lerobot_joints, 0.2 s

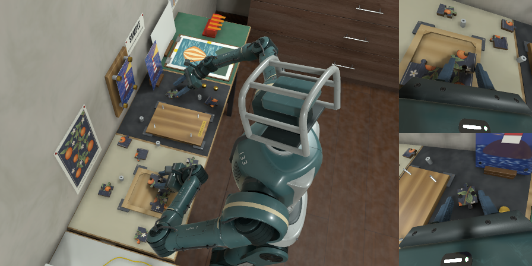R joints 63 72 -105 67 0 29 -105, 517 -485 40, 67 39 -63, 50 -87 0, 58. L joints 57 15 -106 105 2 -89 -75, 434 0 38, 78 0 -63, 0 -100 0, 48. Torso joints 444. Base. Camera 106 626 1391, 14 -55 -83, -96 -28 2
{"right_j1.pos": 63.2, "right_j2.pos": 72.0, "right_j3.pos": -104.8, "right_j4.pos": 67.0, "right_j5.pos": -0.1, "right_j6.pos": 28.6, "right_j7.pos": -104.9, "right_grip.pos": 53, "left_j1.pos": 56.7, "left_j2.pos": 14.7, "left_j3.pos": -105.7, "left_j4.pos": 104.6, "left_j5.pos": 1.7, "left_j6.pos": -88.9, "left_j7.pos": -74.7, "left_grip.pos": 44, "t1.pos": 444.3, "forward.pos": 0.0, "left.pos": 0.0, "turn_left.pos": 0.0}

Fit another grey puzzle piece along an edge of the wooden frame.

{"right_j1.pos": 63.1, "right_j2.pos": 71.9, "right_j3.pos": -104.7, "right_j4.pos": 66.9, "right_j5.pos": -0.1, "right_j6.pos": 28.7, "right_j7.pos": -104.9, "right_grip.pos": 53, "left_j1.pos": 56.5, "left_j2.pos": 14.5, "left_j3.pos": -105.8, "left_j4.pos": 104.1, "left_j5.pos": 1.5, "left_j6.pos": -88.8, "left_j7.pos": -74.5, "left_grip.pos": 37, "t1.pos": 444.2, "forward.pos": -0.2, "left.pos": 0.0, "turn_left.pos": 0.0}
